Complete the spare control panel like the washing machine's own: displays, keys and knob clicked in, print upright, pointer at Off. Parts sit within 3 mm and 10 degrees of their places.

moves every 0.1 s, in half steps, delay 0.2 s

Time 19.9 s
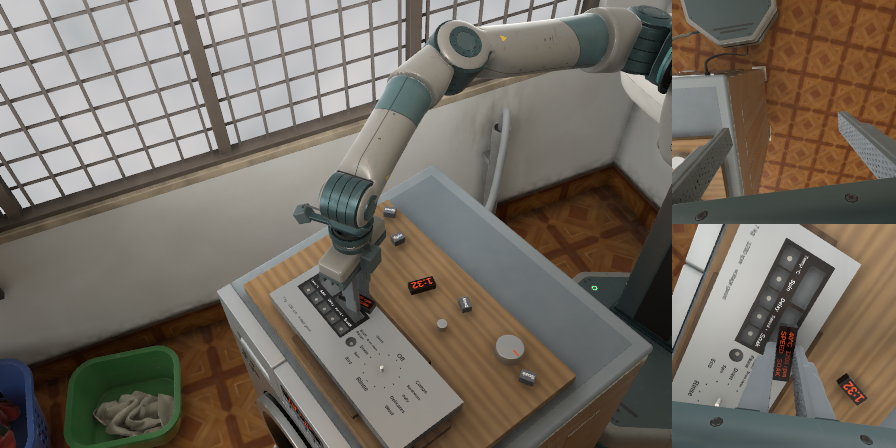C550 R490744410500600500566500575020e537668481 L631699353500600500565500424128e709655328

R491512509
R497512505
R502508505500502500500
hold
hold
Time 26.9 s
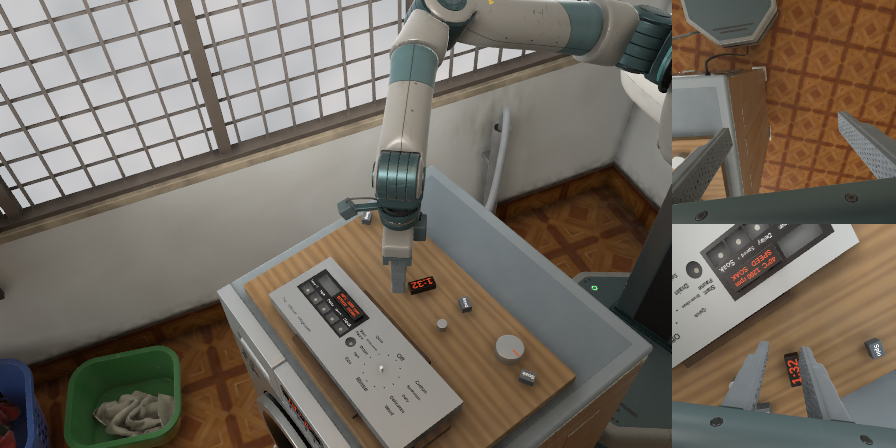C550 R515745422499600500494500600037e533659503 L631699353500600500565500424128e709655328

R534514518501466498500
R516516509
R506514505
R501508503
hold
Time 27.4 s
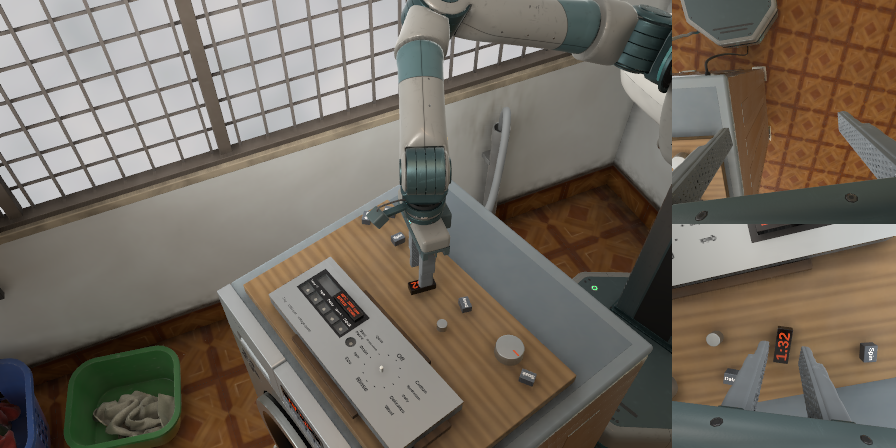C550 R520747424500600500474500596037e532660507 L631699353500600500565500424128e709655328

hold
hold
R503508503
R503518503
R503530503
R503536503
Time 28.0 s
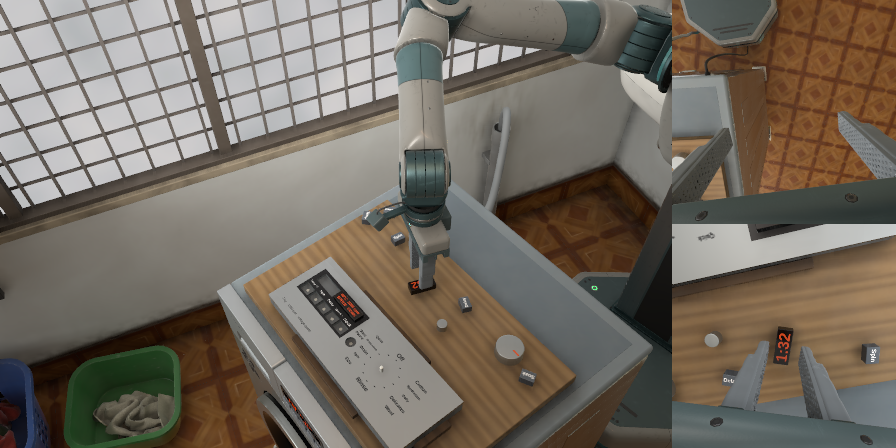C550 R521749424500600501474500597037e532661506 L631699353500600500565500424128e709655328

R504532502
R502524501
hold
R501504503497500501463
hold
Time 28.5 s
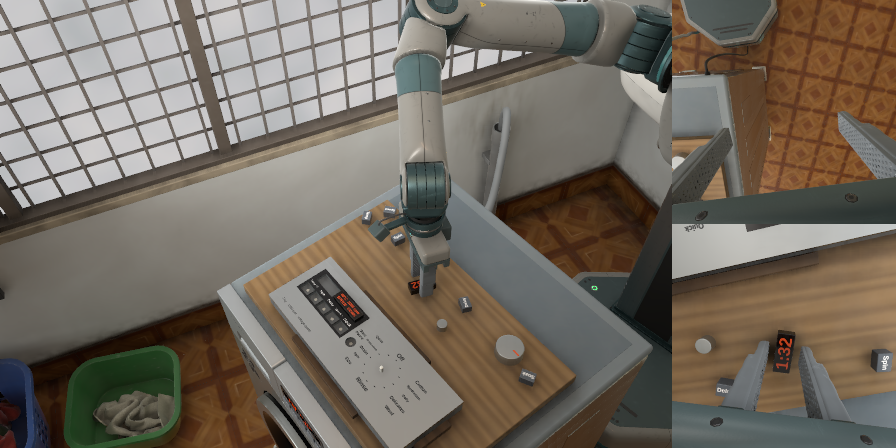C550 R521755424500600501474499597037e531664505 L631699353500600500565500424128e709655328

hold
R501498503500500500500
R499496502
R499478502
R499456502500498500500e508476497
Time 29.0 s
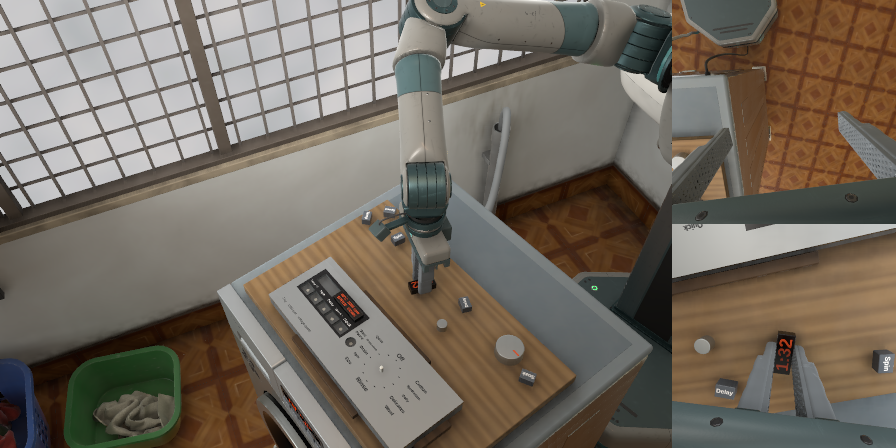C550 R521755424500600500474500597020e531664506 L631699353500600500565500424128e709655328

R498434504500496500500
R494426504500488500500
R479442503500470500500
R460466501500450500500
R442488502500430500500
